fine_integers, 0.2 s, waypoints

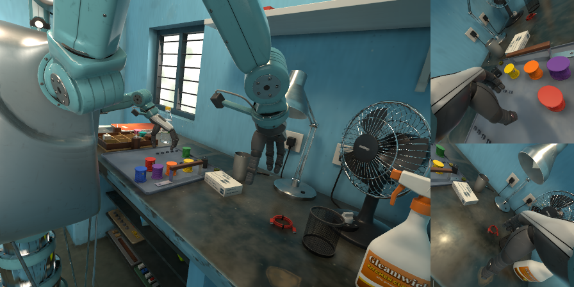R 302 -500 206, 0 0 -100, 100 0 0, 96, tips 15 -12 123, 21 106 124, 4 106 125. L 491 43 90, 1 0 -100, -65 76 -1, 60, tips 15 -9 124, 21 -84 125, 4 -84 125. Base. Camera -135 -672 376, 79 56 -25, 60 -79 13
30206,-50031,20576,-22207,-22218,17,9600,1505,-1193,12311,2121,10563,12425,405,10616,12530,49145,4279,8983,-10820,29452,-102,6015,1534,-920,12425,2084,-8441,12522,433,-8430,12515,0,0,0

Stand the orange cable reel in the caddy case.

30197,-50030,20583,-22207,-22219,4,9600,1501,-1189,12311,2123,10560,12426,403,10614,12531,47125,-610,8983,-10302,29628,33,6079,1472,-831,12412,2080,-8462,12522,437,-8450,12518,-3,18,-1
